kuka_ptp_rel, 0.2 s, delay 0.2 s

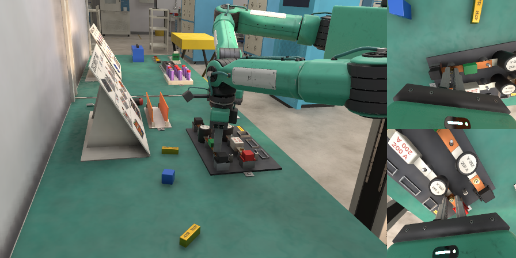R joints 96 30 -108 108 -90 75 -164, 527 -94 852, 0 -1 -100, 88 -48 0, 18. L joints 87 28 -97 94 86 -82 -134, 602 90 851, 1 0 -100, -36 -93 0, 9. Torso joints 572. Base. Camera 862 861 1229, -22 -90 -38, -97 22 4

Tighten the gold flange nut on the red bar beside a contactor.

R: PTP_REL {A1 -0.03, A2 -0.03, A3 0.02, A4 -0.09, A5 0.09, A6 0.03, A7 -0.30}
R: GRIP(0.0)
L: PTP_REL {A1 0.03, A2 0.03, A3 -0.07, A4 0.25, A5 -0.35, A6 0.13, A7 0.01}
L: GRIP(24.0)
